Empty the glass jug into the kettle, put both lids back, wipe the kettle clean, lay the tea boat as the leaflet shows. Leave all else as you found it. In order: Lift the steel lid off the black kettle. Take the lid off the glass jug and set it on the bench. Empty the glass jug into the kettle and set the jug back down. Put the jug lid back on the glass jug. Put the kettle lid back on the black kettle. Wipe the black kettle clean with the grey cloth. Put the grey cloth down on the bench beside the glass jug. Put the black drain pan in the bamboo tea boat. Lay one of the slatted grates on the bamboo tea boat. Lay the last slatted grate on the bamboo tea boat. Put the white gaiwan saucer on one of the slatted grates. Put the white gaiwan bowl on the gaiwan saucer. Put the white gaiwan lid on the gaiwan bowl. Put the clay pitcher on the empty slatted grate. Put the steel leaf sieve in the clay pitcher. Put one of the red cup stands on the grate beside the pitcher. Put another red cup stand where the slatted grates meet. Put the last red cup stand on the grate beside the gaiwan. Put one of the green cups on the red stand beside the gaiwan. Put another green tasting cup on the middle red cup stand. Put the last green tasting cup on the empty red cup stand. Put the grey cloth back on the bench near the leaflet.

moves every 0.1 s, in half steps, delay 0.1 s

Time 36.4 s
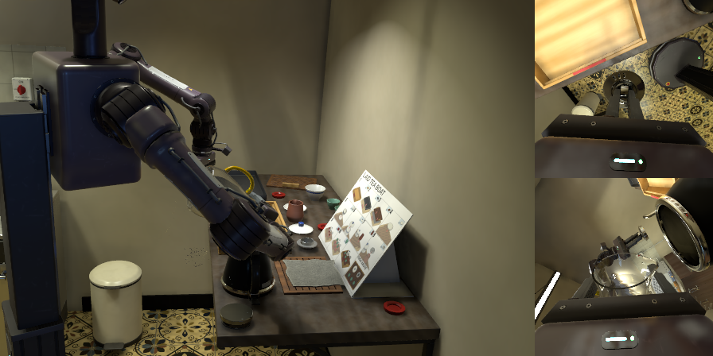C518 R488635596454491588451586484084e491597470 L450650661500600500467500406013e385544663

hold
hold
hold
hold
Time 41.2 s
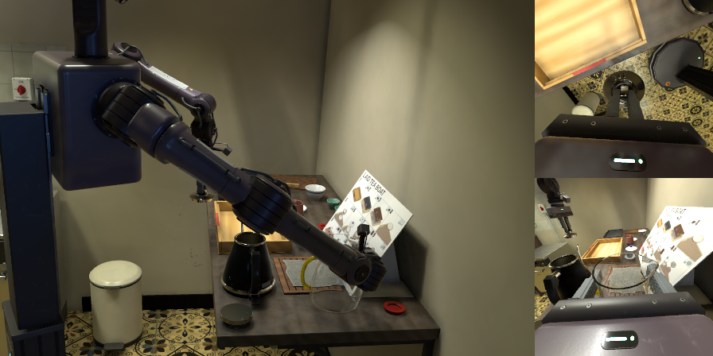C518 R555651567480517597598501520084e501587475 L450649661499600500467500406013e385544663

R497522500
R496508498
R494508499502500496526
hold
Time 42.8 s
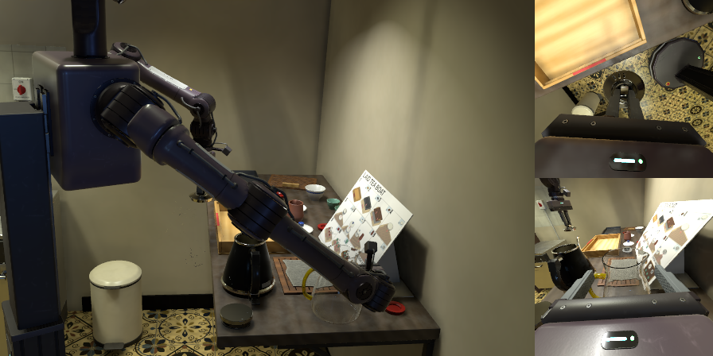C518 R558654553482517597598499518110e499590477 L450649661500600500467500406013e385544663

R478498456485500497500
R449514469472500494500
R433522471468500492500
R422528470461500493500
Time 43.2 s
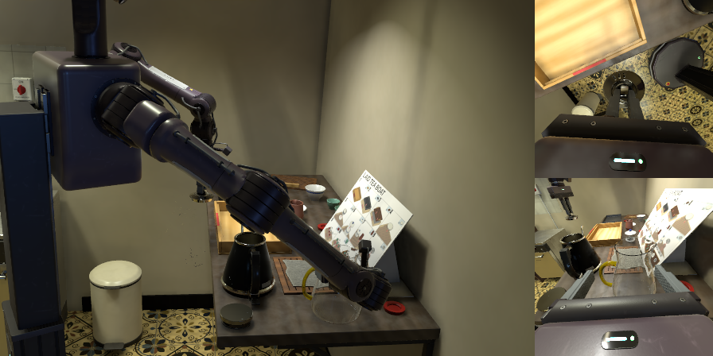C518 R552655544483531593598499518110e499581464 L450649661499600500467500406013e385544663

R407536470450500492500
R395540474443500489500
R388542482440498489500
R387540490438498490500e499468493
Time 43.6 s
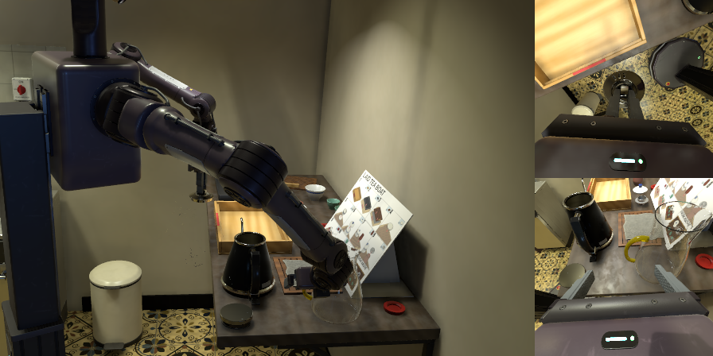C518 R531663538487565575599499517110e496564451 L450649661499600500467500406013e385544663

R391538498437498489500e515484519
R394536508437498489500e534500549
R396534517437500489500e554510590
R399532527439500488500e566518637
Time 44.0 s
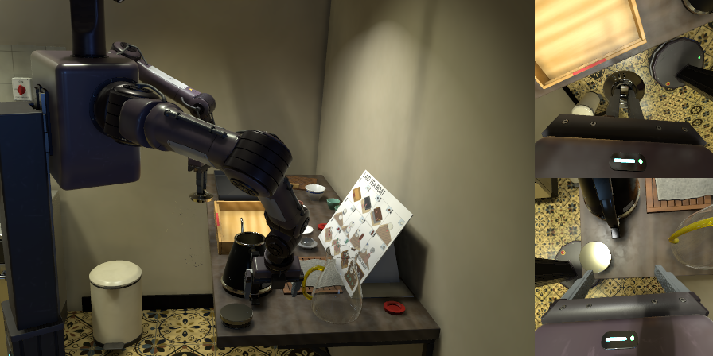C518 R507672539493593537598501518110e498560453 L450650661499600500467500406013e385543663

R402530538440500486500e556546673
R422522534456500489500e530556646
R459508520479500496500e507536576
R488500504e500514523
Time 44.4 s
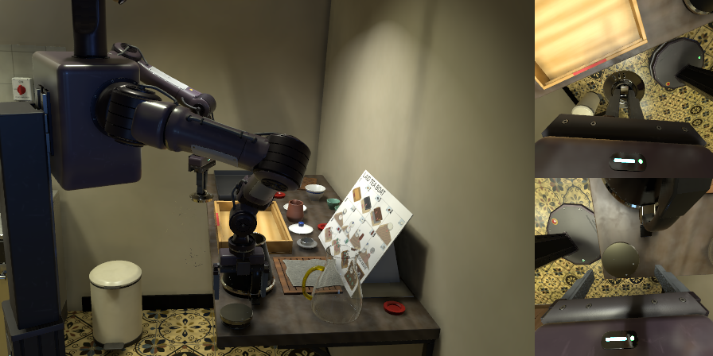C518 R490678545500600501598499519110e509568482 L450650662500600500467500406013e385544663

hold
hold
R497526500
R494550502
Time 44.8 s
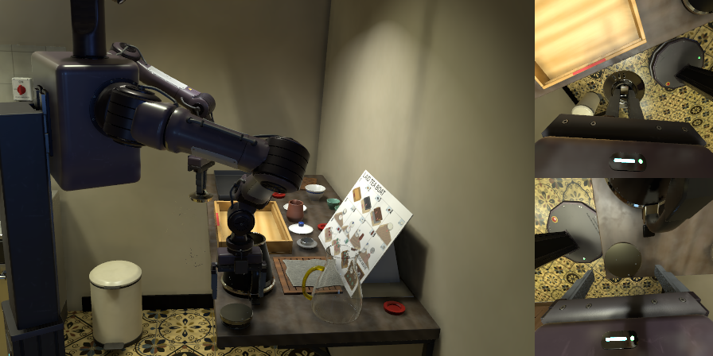C518 R489678545500600500598500519110e509569485 L450649661500600500467500406013e385544663

R493554501
R494546499502502499500
R496534498
R497520497
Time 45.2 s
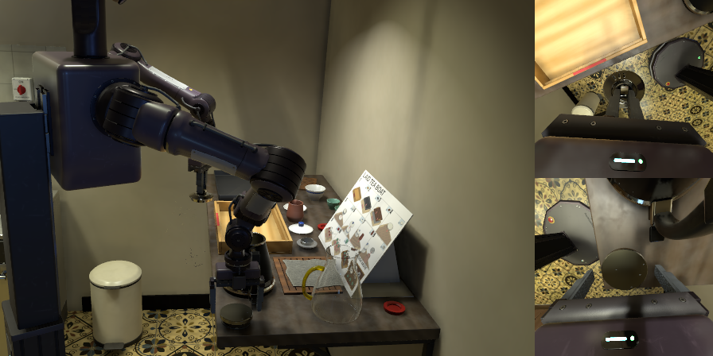C518 R488690545500600500598500518110e508575488 L450650662500600500467500406013e385544663

R499508498
R499502498
hold
R499500498500500500460
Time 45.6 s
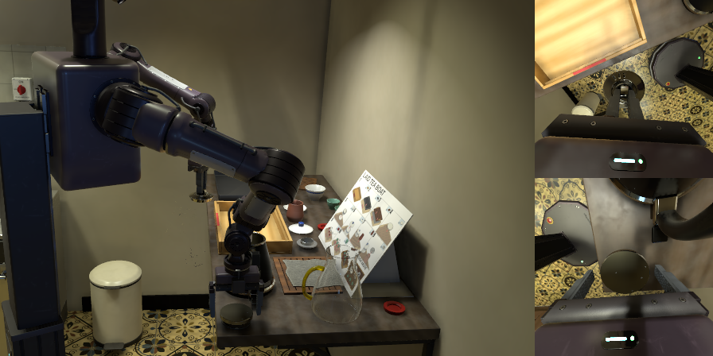C518 R488692545500600500598500518110e507577488 L450649661500600500467500406013e385544663

R499498498500500500460
R497498497500500500460
R499498498500500500460
R499500498500500500460
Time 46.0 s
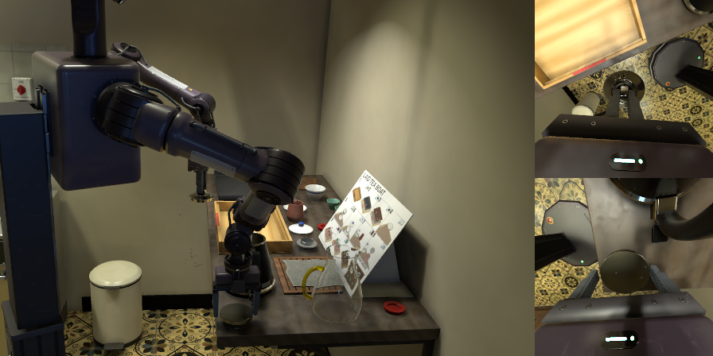C518 R488692545500600500598500518087e507577488 L450650661500600500467500406013e385544663

R499500498500500500490
R502492499500500500490
R511458501500500500490
R525422506
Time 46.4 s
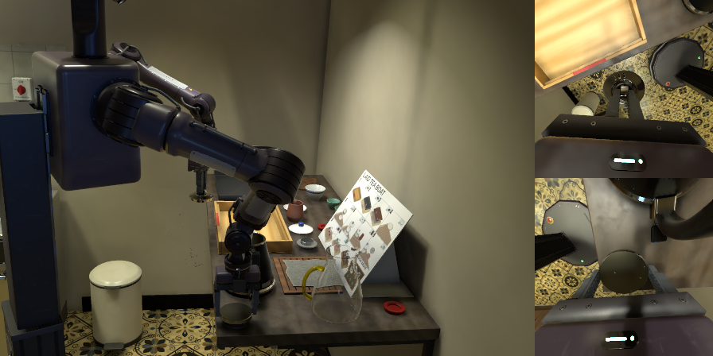C518 R489690545500600500598500518086e507576488 L450650661500600500467500406013e385544663

R543408509
R556412512
R562416514e509450495
R565418517e507454499
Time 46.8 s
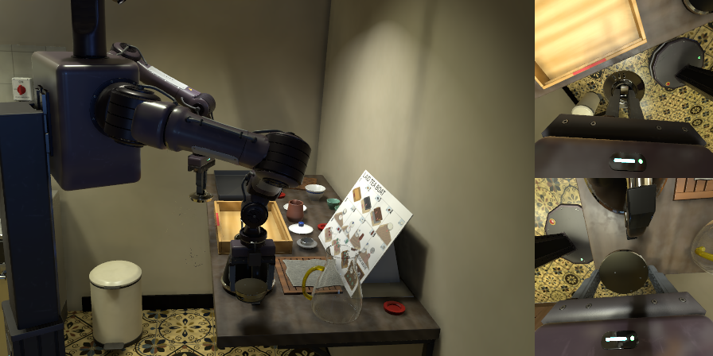C518 R499671548500600501598500518086e510567484 L450649661500600500467500406013e385544663

R569422516e505460503
R572426516e505464509
R576430518e504468515
R579434519e507464525
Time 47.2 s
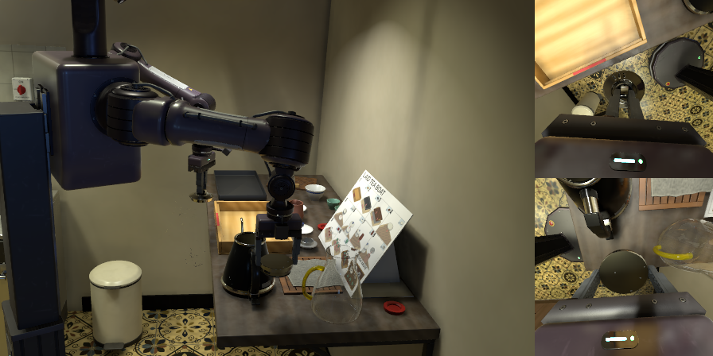C518 R515654552500600500598500518086e511557483 L450650661500600500467500406013e385543663

R583442520e505456535
R587450522e503454549
R594458525e500456561
R597468525
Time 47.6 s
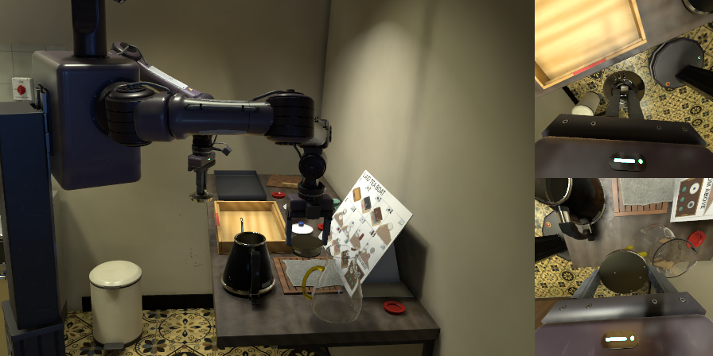C518 R535642557500600500598500518086e511548490 L450649661500600500467500406013e385543663

R598480524
R592490521
R556496512
R517498502
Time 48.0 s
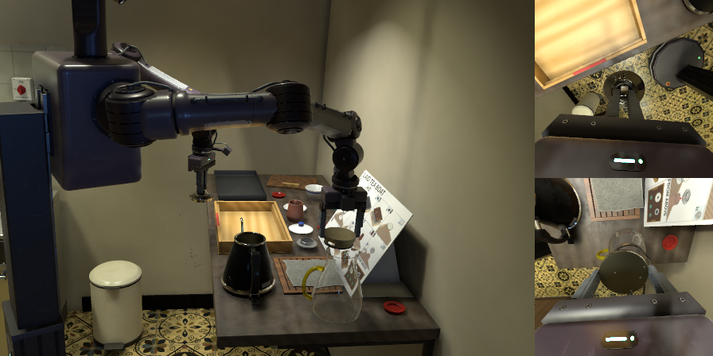C518 R555639562500600500598500518086e511545505 L450650661500600500467500406013e385544663

hold
hold
hold
hold
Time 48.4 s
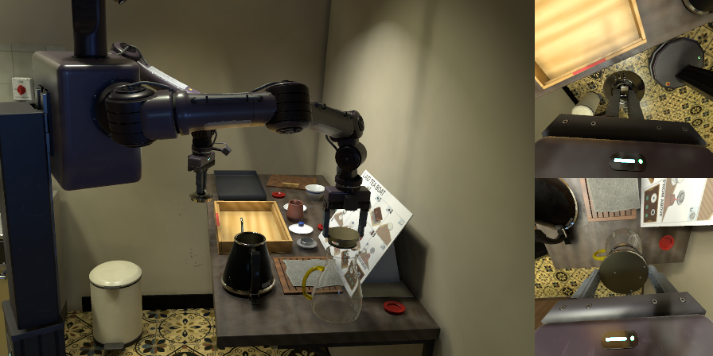C518 R556638562501600500598499518086e511546507 L449649661500600500467500406013e384544663

R499502498
R499502498
R497500497
hold
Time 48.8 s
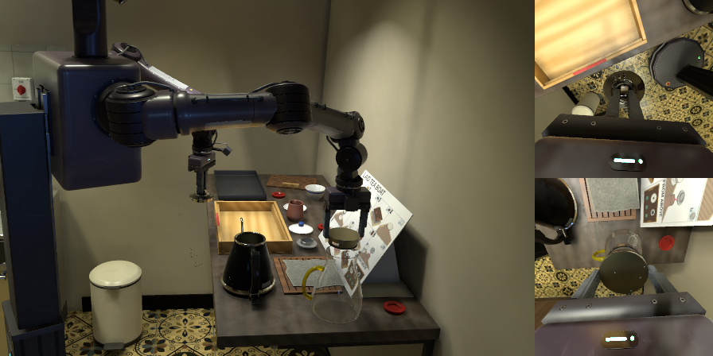C518 R556639563500600500598500518086e511546507 L450650661500600500467500406013e385544663

R496498495
hold
R499504496
R499518493500498500500
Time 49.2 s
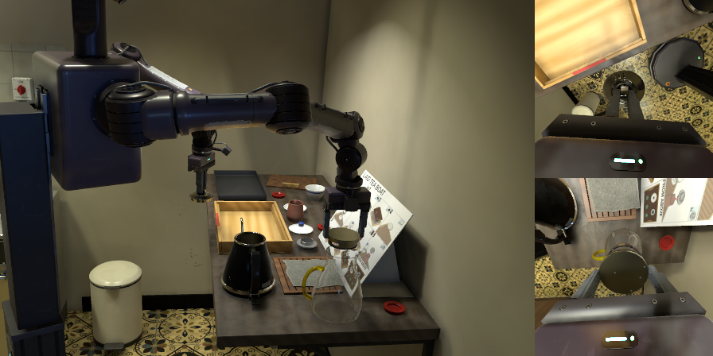C518 R556639562500600500598499518086e511546507 L450649661500600500467500406013e384544663

R498526491
R498526494
R498526494500500500500
R496524495
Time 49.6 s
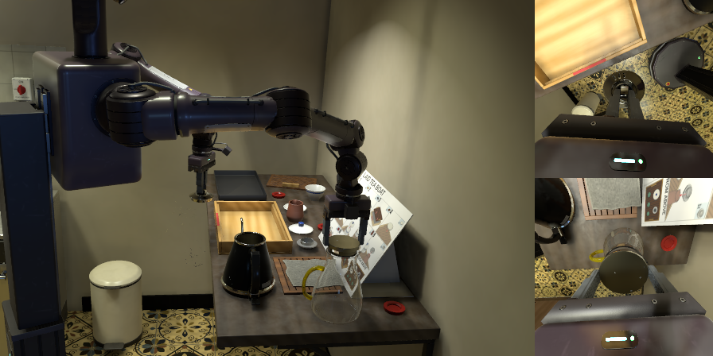C518 R557645562500600500598500519086e511549507 L450649661500600500467500406013e384544663

R497520497
R497516497
R496512495
R498514494
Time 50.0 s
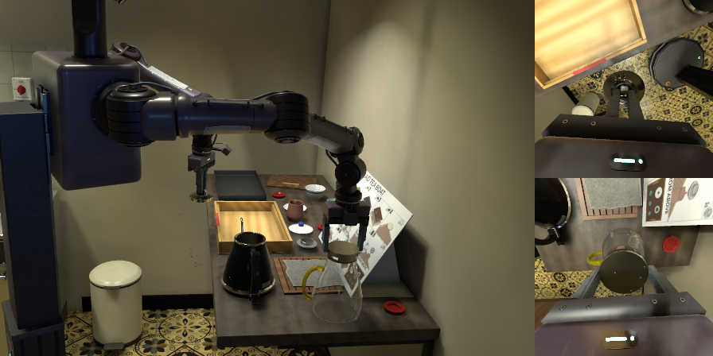C518 R557649562501600500598499519086e511551508 L449649661500600500467500406013e384544663

R498516494
R498516491
R498514491
R498506491
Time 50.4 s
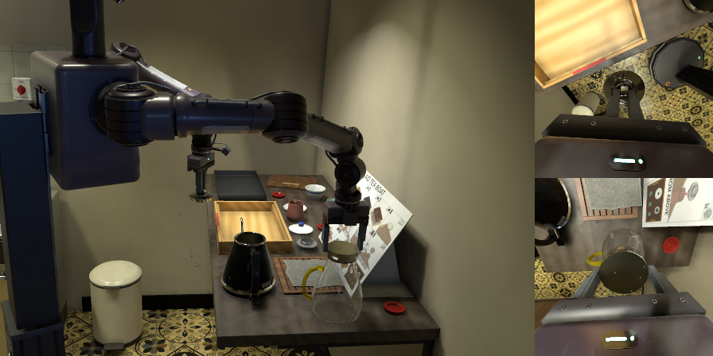C518 R557649562500600501598499519086e510552509 L449649661500600500467500406013e385544663

R498502491498500501524
hold
hold
hold
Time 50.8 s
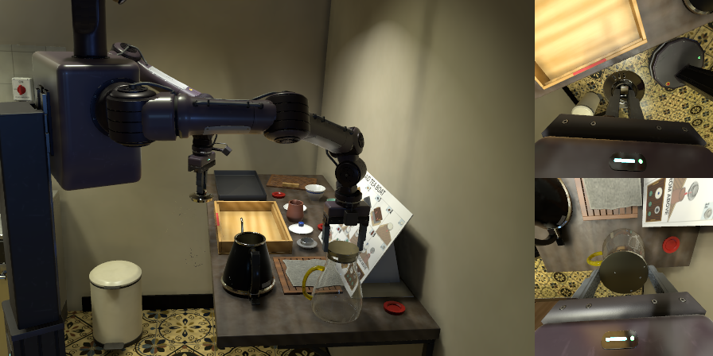C518 R557649562500600500598500519086e511551509 L450650662500600500467500406013e385544663

hold
hold
hold
hold
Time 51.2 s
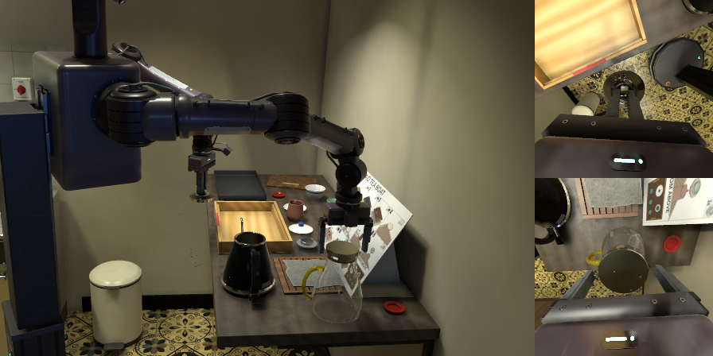C518 R557649561500600500598500519110e511552509 L450649661500600500467500406013e385544663

hold
hold
hold
hold
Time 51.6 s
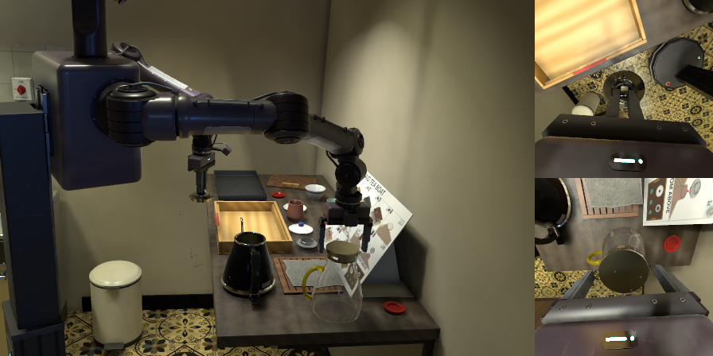C518 R557649561500600500598500519110e511551509 L450649661500600500467500406013e384544663

hold
hold
R496498495
hold
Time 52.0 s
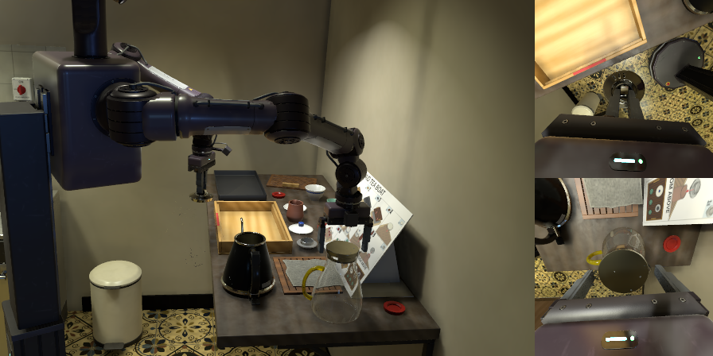C518 R557649561500600500598500519110e511551509 L450649661500600500467500406013e384544663

hold
hold
R496470498 L523496461
R494444492 L548492423
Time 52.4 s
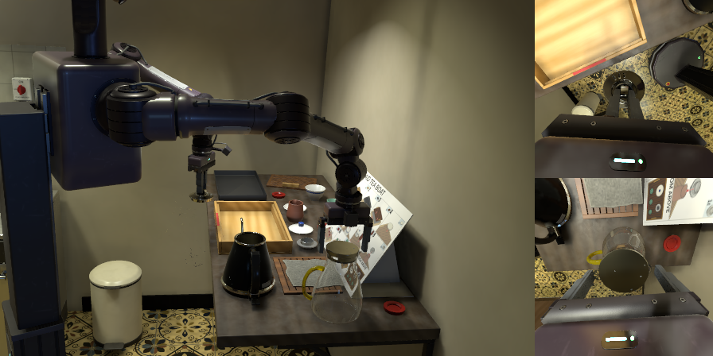C518 R557649561500600500598500519110e511551509 L450649661500600500467500406013e384544663

R485444456502504499500 L557490405
R472462414500508500500 L559490404
R466482397501508502500 L559488404
R463498396501508502500 L556488407499500498500e577498469
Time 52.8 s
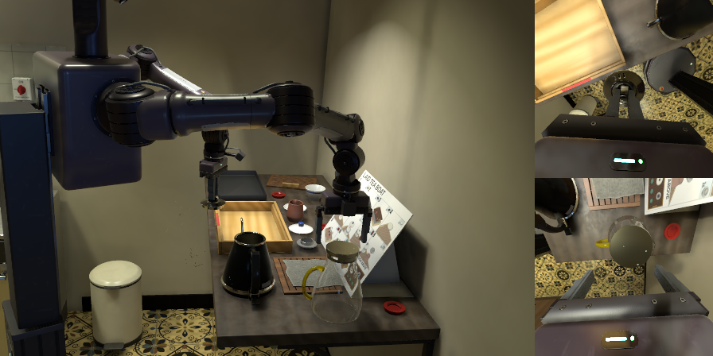C518 R553638550500600500599500515110e511545495 L463648641499600500467500406013e398544660

R463516399500510500500 L555492409
R463532406500510500500 L556492414
R466546412498508501500 L555492415
R470550421498506501500 L555492412
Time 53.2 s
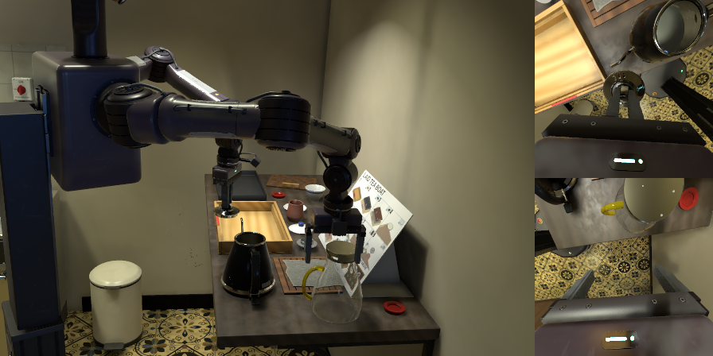C518 R545643528501600501600499508110e508546472 L476646621500600500467500406013e414544652

R481532454500504500500 L555492412
R490510485 L555490412
L556490414
L550492422
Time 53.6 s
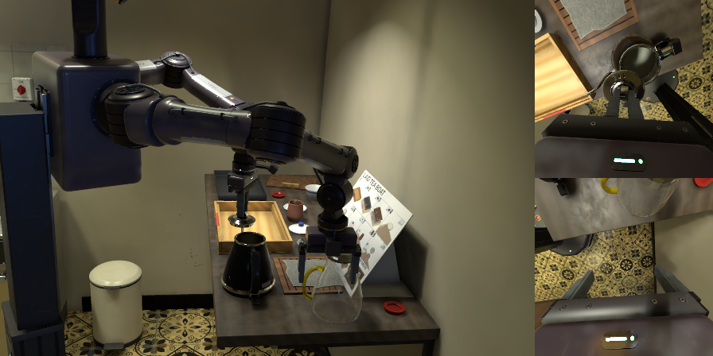C518 R542649519500600500600500506110e504549463 L489644601500600500467500406013e430546640

L527494450
L506496482
hold
hold
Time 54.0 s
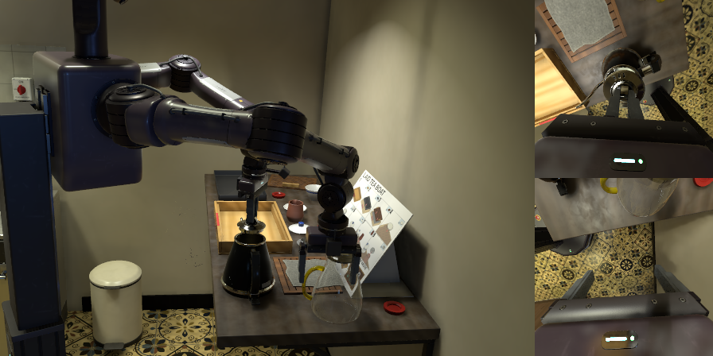C518 R542649520500600500600500506110e505549463 L495644592500600500467500406013e437547631

hold
hold
L498500501
R500498500
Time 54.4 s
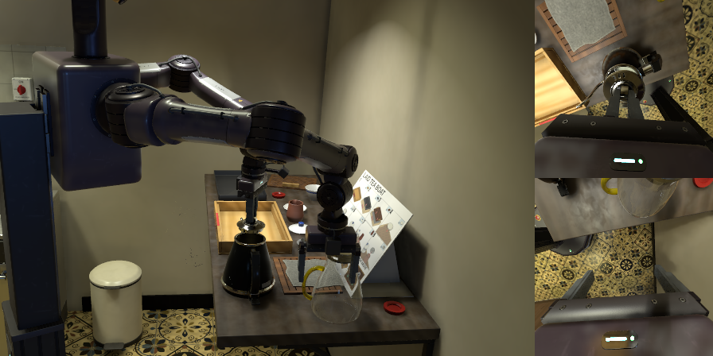C518 R542649520500600500600500506110e505549463 L495644592500600500467500406013e437547631

R498498501
hold
hold
hold
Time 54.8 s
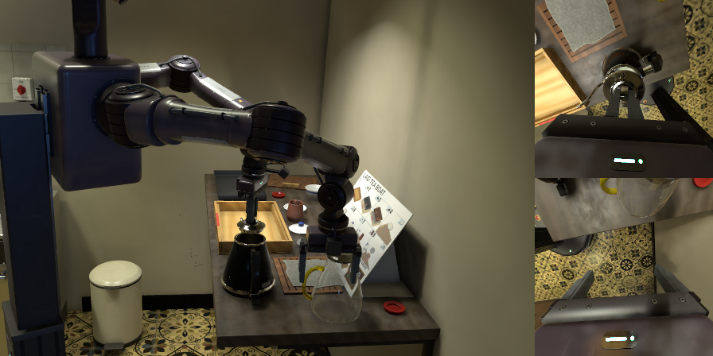C518 R542649520500600500600500506110e505549463 L495644592500600500467500406013e437547631

L494510502
L494524502
L494528502502500499500
L494526499
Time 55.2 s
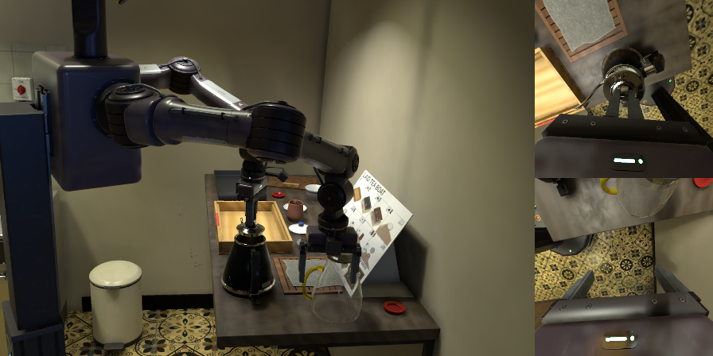C518 R542649520500600500600500506110e505549463 L494647592500600500467500406013e437549631

L494524499
L496520501
L496516501
L496512501
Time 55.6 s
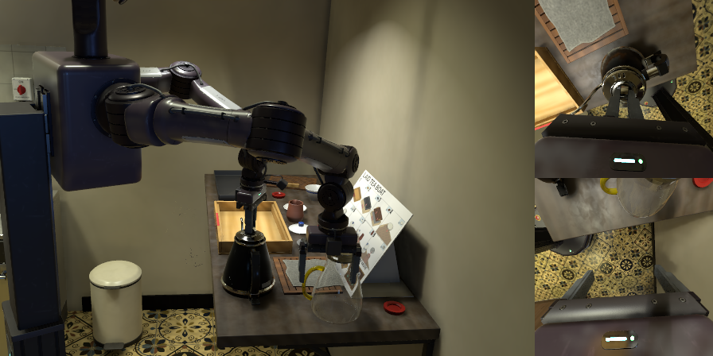C518 R542649520500600500600500506110e505549463 L494653592500600500467500406013e438552630

L496510501
L496512501
L496512501
hold
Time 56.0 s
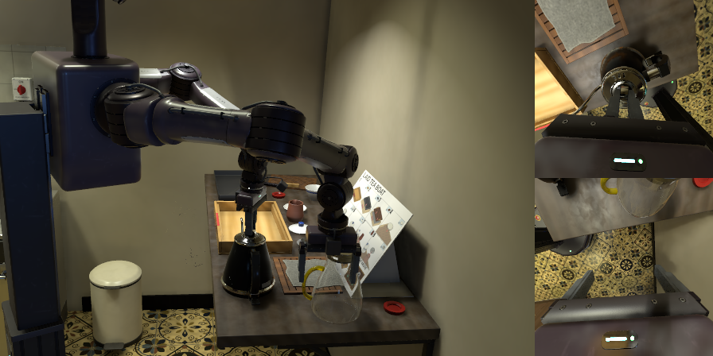C518 R542649520500600500600500506110e505549463 L494654592501600501467501406013e438553629

L496504501
L494498502498500501533
hold
hold
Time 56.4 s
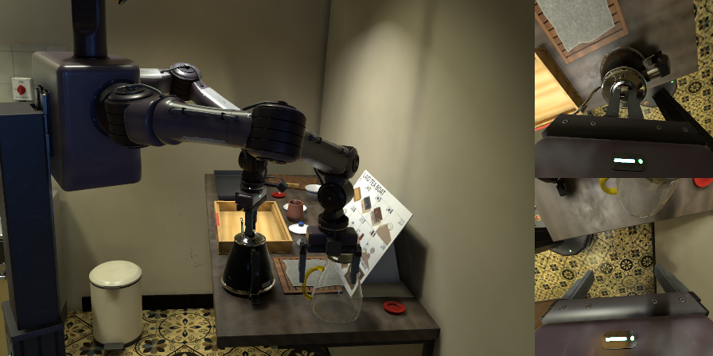C518 R543650520500600500600500506110e505549464 L494654592500600500467500406013e438553630

hold
hold
L496496501
hold
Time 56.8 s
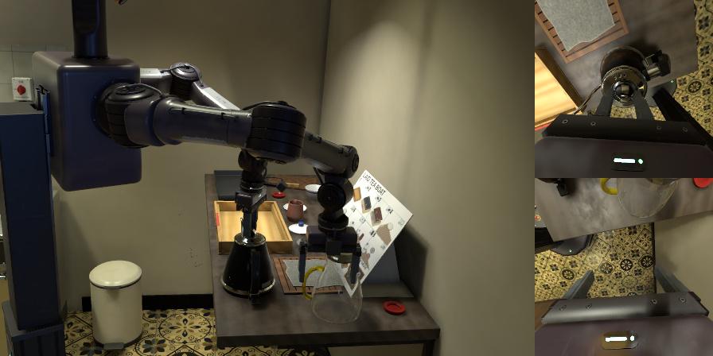C518 R542649520500600500600500506110e505549463 L494654593500600500467500406043e438553630

hold
hold
hold
hold
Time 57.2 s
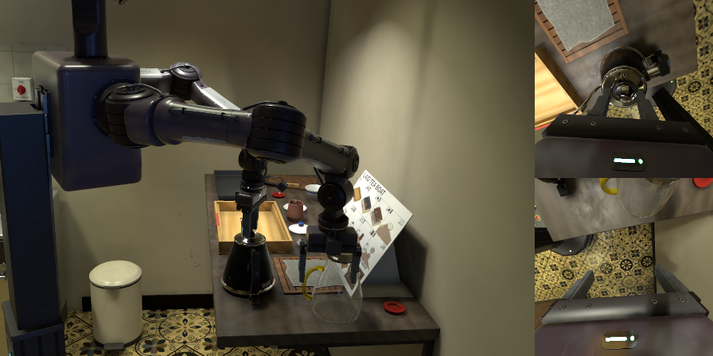C518 R543649520500600500600500506110e505549463 L494654592500600500467500406046e438553630

hold
hold
hold
hold
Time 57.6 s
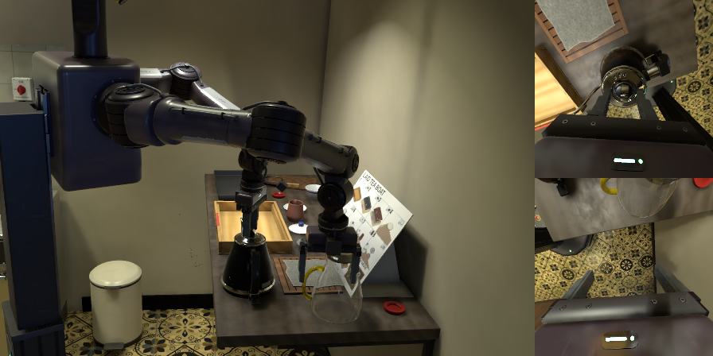C518 R542649520500600500600500506110e505549463 L494654592500600500467500406046e438553630

R496460501e500482503 L496470501
R496426501 L494444499
R494442499 L494440499
L494454499e499470498
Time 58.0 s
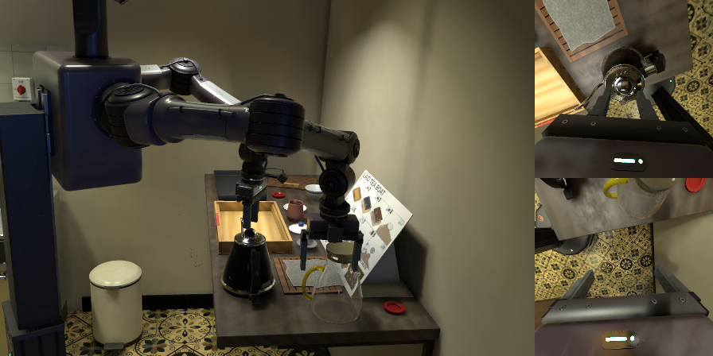C518 R543640520501600501600499506110e504546462 L494646593500600500467500406046e437549631

R497498500 L497474500
hold
hold
hold
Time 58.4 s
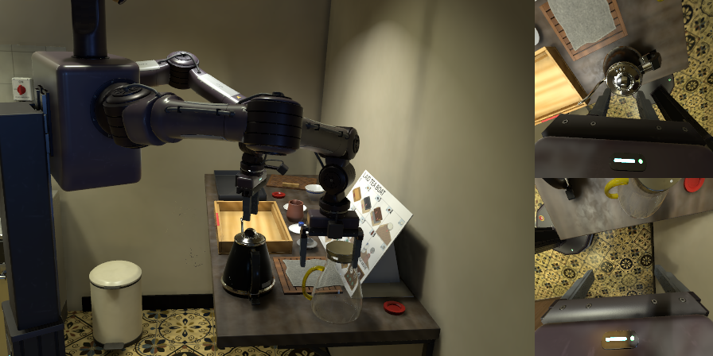C518 R542639520500600500600500506110e503545462 L494641592500600500467500406046e436545631

L496498501
hold
R494496499
R493496501
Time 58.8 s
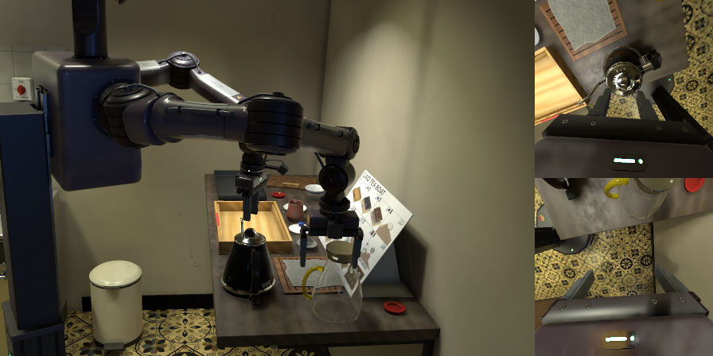C518 R542639520500600500600500506110e503545461 L494641592500600500467500406046e436545631

hold
hold
B501501500
B503505497
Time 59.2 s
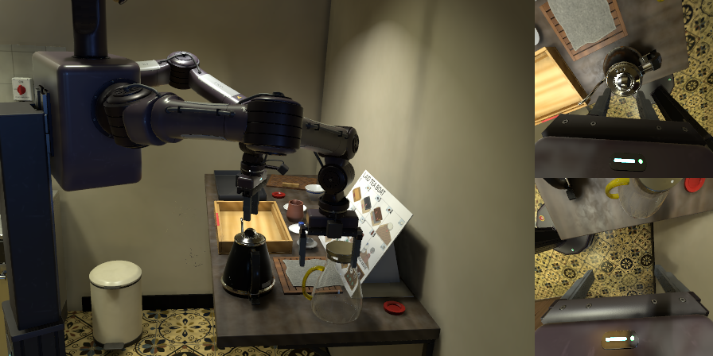C518 R542639520500600500600500506110e503545461 L494641592500600500467500406046e437545631

B509514491
B516524484
B523534477
B528542472
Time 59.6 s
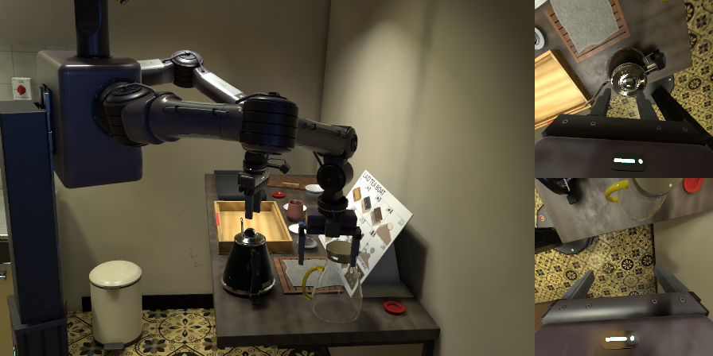C518 R541639523500600501600500502110e502545466 L496641597500600501463500407046e439545637

B532548469
B534551467
B536551465
B535550465
